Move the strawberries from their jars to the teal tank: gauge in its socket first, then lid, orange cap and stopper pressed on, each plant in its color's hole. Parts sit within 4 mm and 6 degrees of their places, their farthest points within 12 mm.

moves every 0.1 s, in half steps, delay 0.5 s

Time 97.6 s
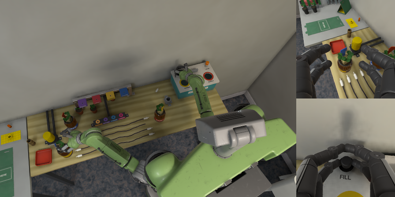C562 R563819481467554577592499540000t519494642i518504643m482519647r482483647e600788357 L389789338419557509511500599057t518537647i518463647m482463647r482537647e503777294

R503556496t500497501
R503558496t500507498i500491496m500483495r500516494
Rt500518491i500475485m500469486r500530485
Rt500524486i500468478m500460478r500539477
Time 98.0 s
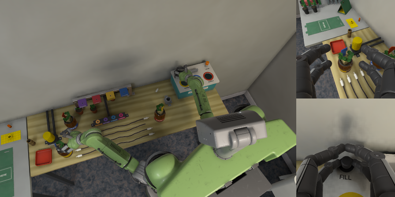C562 R563820481467552579592499540000t519492643i518506644m482519647r482483647e600788358 L389789337419557509511500599057t518537647i518463647m482463647r482537647e503776294

R503550496t500517491i500476485m500465483r500533483
R503542496t500510495i500485492m500474489r500525489
R503528496t500502499i500495498m500484495r500515495
R504512495t500496502i500504503m500494499r500505499
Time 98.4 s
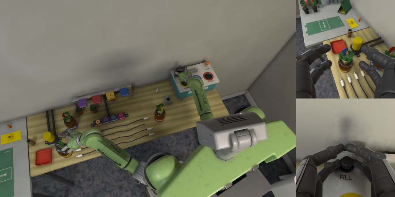C562 R563820482467551579592499539000t519494643i518505643m482520646r482483646e600788358 L389789337419557509511499599057t518537647i518463647m482463647r482537647e503777294

R504504495t500496501i500504502
R504498495
R502496495t500507497i500490495m500483494r500516494
R502496495t500518491i500475485m500469486r500530485
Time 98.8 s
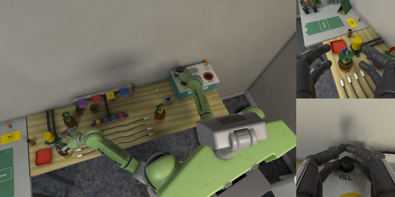C562 R563820482467553578592499539000t519494643i518505643m482520646r482483646e600788358 L389789337419557509511500599057t518537647i518463647m482463647r482537647e503777294

Rt500523486i500469478m500460477r500539476
Rt500517490i500477484m500465482r500533481
Rt500509495i500486492m500474489r500525488
Rt500502499i500495498m500484494r500515494
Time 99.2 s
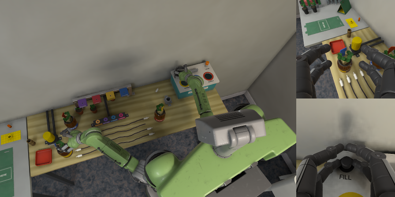C562 R563820482467554577592499540002t519490644i518508645m482520646r482483647e600788357 L389789338419557509511500599057t518537647i518463647m482463647r482537647e503777294

Rt500495501i500505502m500494498r500505498
Rt500496501i500505502
Rt500497501
Rt500508497i500489495m500481493r500518493
Rt500519491i500474485m500468484r500531484
Rt500523487i500468478m500460477r500539476
